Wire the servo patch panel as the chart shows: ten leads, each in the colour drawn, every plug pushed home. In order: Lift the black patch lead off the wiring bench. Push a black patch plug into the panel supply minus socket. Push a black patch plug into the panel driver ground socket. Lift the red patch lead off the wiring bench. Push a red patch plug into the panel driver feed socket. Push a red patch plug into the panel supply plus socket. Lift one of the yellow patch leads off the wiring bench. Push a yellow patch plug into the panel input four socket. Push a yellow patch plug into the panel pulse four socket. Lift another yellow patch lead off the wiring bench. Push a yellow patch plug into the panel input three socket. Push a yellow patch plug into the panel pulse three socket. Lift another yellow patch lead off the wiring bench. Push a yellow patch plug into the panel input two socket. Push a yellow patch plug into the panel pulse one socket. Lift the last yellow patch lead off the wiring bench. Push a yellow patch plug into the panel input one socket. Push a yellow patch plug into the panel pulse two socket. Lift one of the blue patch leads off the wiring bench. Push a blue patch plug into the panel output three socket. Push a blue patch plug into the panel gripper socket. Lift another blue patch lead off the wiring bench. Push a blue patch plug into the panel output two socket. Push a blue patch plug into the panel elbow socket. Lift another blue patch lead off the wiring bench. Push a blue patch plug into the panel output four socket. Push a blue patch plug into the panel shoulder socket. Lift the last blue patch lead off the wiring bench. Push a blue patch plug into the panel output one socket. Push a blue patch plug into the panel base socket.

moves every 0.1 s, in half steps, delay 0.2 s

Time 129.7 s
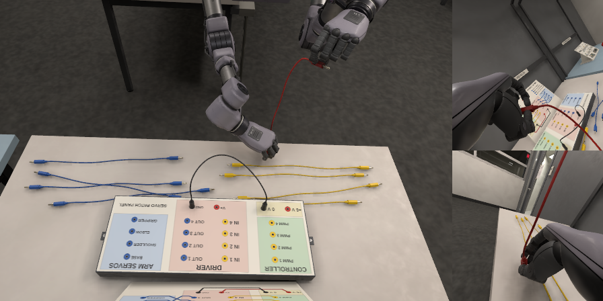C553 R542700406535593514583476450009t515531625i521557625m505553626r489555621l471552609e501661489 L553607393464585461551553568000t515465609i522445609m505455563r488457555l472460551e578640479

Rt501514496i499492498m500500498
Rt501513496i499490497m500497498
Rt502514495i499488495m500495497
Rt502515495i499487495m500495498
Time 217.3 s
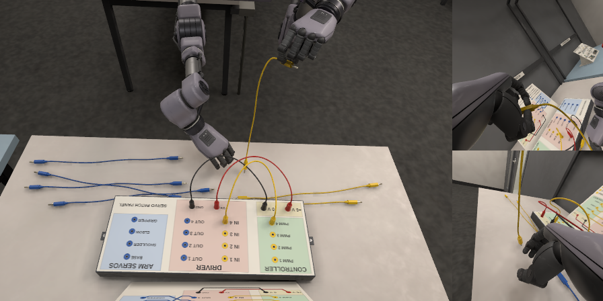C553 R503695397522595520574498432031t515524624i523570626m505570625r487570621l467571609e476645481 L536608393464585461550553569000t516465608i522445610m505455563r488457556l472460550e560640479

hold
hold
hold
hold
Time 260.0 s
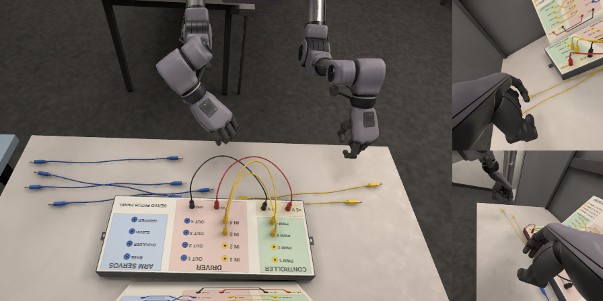C553 R504665395521596521572500431031t515524624i523570625m505570625r487571622l467571609e482644476 L594675387491599507477491597013t516474609i523434610m505457574r489460566l473462560e582659480

R506556510498498498500 L586548479490486488500t500499500i500498500l500500501
R506552510 L580562479494494492500t500499501l500500501
R506542510500498498500 L572570485
R504530506 L558568492
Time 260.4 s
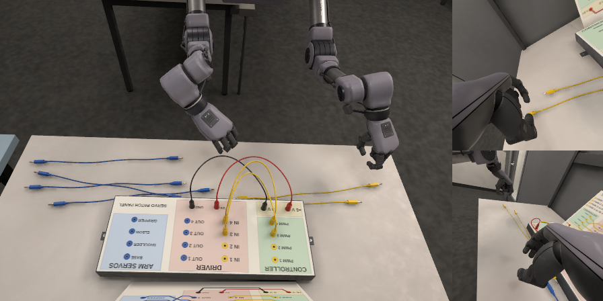C553 R505677397521596520573498432031t515524624i523570625m505570625r487571622l467571609e482651479 L613685383500600499462500593012t516473608i522435609m505457574r489460566l473462559e589662482

R500518504 L538550498500500502500
R500514502 L524534500
L512514500
hold
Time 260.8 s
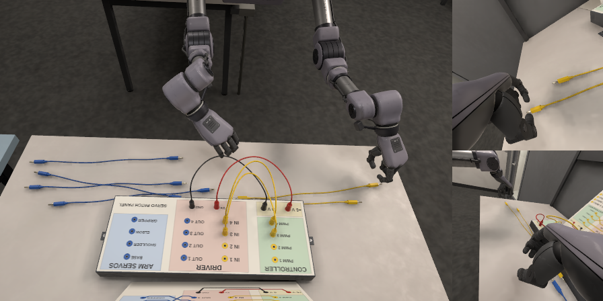C553 R506683398522595520573497432031t515524624i523570625m505570625r487571622l467571609e482656481 L624698382500600500462500592012t516472609i523435609m505457574r489460566l473462560e596662482

hold
hold
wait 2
L500502498
hold
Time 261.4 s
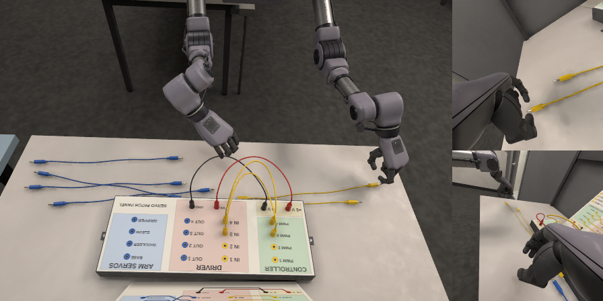C553 R506683398522595521574498432031t515524624i523570625m505570625r487571622l467571609e482656481 L625699382500600499462501592012t516472609i523435609m505457574r489460566l473462560e597662483

hold
hold
L500502498
L500506494
L500514486
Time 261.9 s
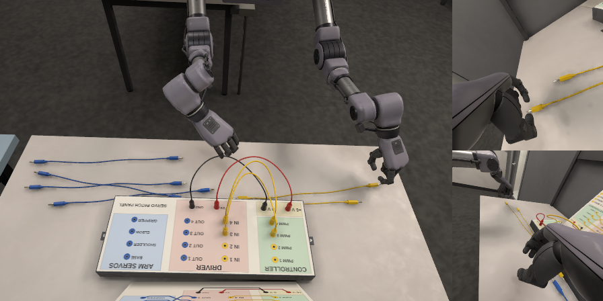C553 R506683398522595521573498432031t515524624i523570625m505570625r487571622l467571609e482656481 L625699381500600499462501592012t516472609i523435609m505457574r489460566l473462560e597662482

L500520482
L500524486
L500530490
L500532496
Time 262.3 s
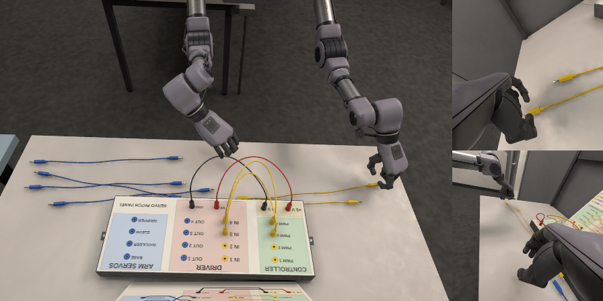C553 R506683398522595520573498432031t515524624i523570625m505570625r487571622l467571609e482656481 L625703378500600500462500592012t516472609i523435609m505457574r489460566l473462560e597658480

L500530498
L500520500
L500512500
L500506500
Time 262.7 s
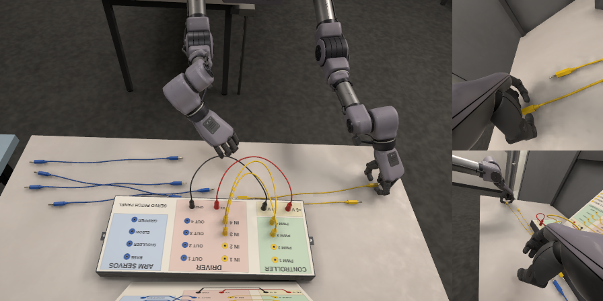C553 R506683398522595521573498432031t515524624i523570625m505570625r487571622l467571609e483656481 L625709377500600500462500592012t516472609i523435609m505457574r489460566l473462560e596656479

hold
hold
Lt500497500i500503500
Lt500495500i500505500
hold
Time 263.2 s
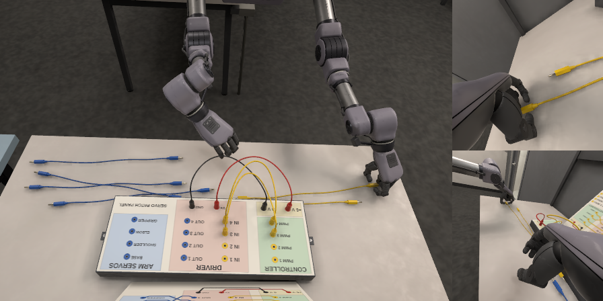C553 R506683398522595521573498432031t515524624i523570625m505570625r487571622l467571609e482656481 L625710377500600499462501592012t516472609i523435609m505457574r489460566l473462560e596656479

Lt500497500i500505500
Li500505500
Lt500498500i500505500
Lt500497500i500499500
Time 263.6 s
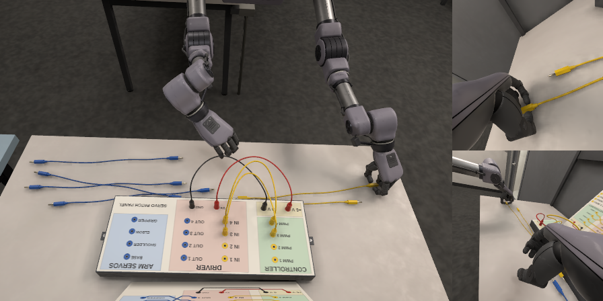C553 R506683398522595521573498432031t515524624i523570625m505570625r487571622l467571609e482656481 L625710377500600499462501592004t516468609i522440609m505457574r489460566l473462560e596656479

Lt501495497i500505497m500500499r500500499l500500499
Lt502488493i499512492m500500497r500500497l500500497
Lt502488493i499514492
L502494500500498500500t501491495i499511494m500500497r500500497l500500497
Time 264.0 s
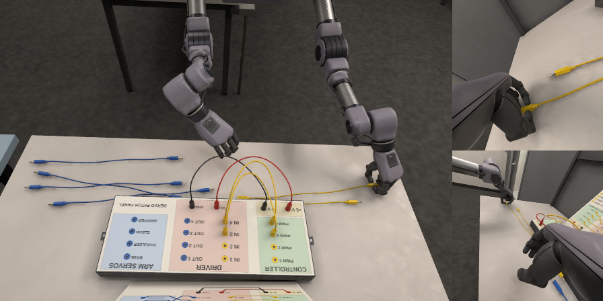C553 R506683398522595521573498432031t515524624i523570625m505570625r487571622l467571609e482656481 L625710377500600499462501592001t516466609i522442609m505457574r489460566l473462560e596656479

L502480500t502488495i499513493m500500497r500500497l500500498
L500456500t502487494i499513492m500500497l500500498
R500502500 L494430500498502500500t503486494i499514492m500500497r500500497l500500498
L482414498496506502500t503485493i499515491m500500497l500499498
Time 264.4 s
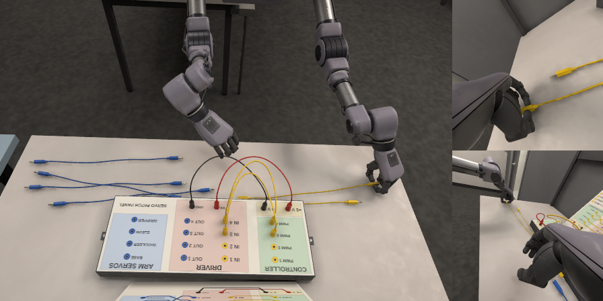C553 R506683398522595521573498432031t515524624i523570625m505570625r487571622l467571609e482656481 L625708377500600499461501592000t515465607i522444609m505457570r489460562l473462556e596656479

L466406498494508504500t503484492i499515490m500500497r500499498l500499498
L452404500492512506500
R500500500 L442408504490516508500t503482491i499516489m500499498r500499498l500499498
L436410511488518508500i499517488m500499498r500499498
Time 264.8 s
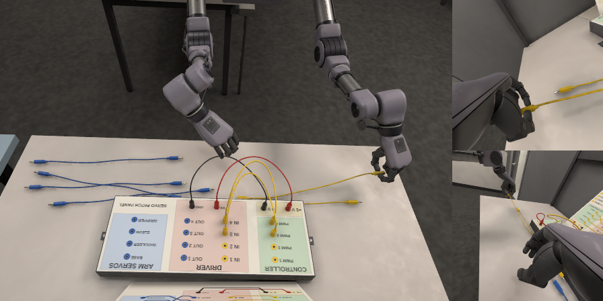C553 R506683398522595521574498432031t515524624i523570625m505570625r487571622l467571609e482656481 L621690377498600496464503593000t515465608i522445610m505457566r489460559l473462553e595658480

L436416517488518508500
R500502500 L434418525490520508500
L432418531488522508500t504482490i499518487m500499499r500499499l500499499
L432420535488524506500
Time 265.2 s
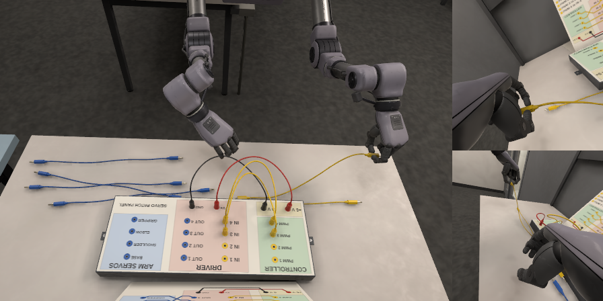C553 R506683398522595521574498432031t515524624i523570625m505570625r487571622l467571609e483656481 L608670379492599487476510596000t515465608i522445610m505456564r488458557l472461551e592660481

L434424541488526506500
R502500500 L434426547486526506500
R502502500 L434430555486528504500
L437434561486528502500
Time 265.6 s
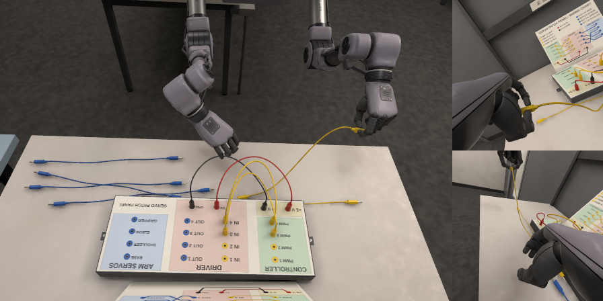C553 R506684398522595521574498432031t515524624i523570625m505570625r487571622l467571609e482656481 L593653387485597480492519598000t515465608i522445610m505455563r488457556l472460551e587662482

R500502500 L441436565484530502500
L441440569482532502500
R502502500 L443442572482532500500
R502504500 L443450572482532498500
